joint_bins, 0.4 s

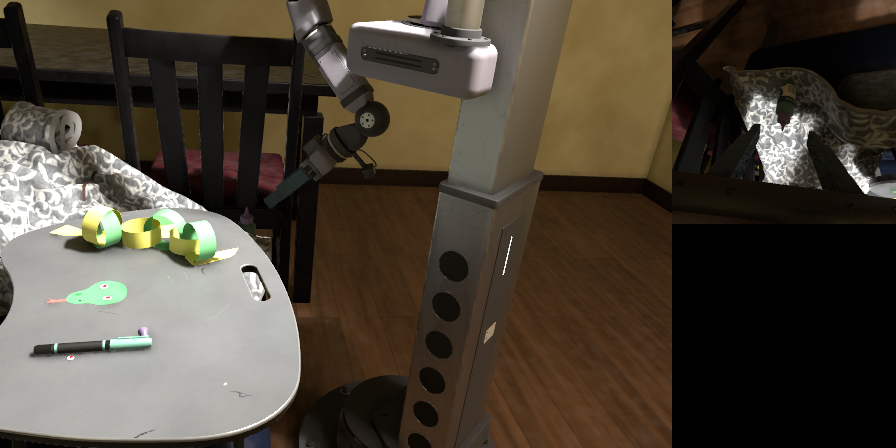R joints -8 94 130 -11 -88 -12, 340 93 614, 64 29 -72, -42 91 -1, 72. Torso joints 791. Camera -469 992 1108, 53 -74 -42, -79 -61 8

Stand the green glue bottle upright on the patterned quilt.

132 124 137 125 124 124 144 128
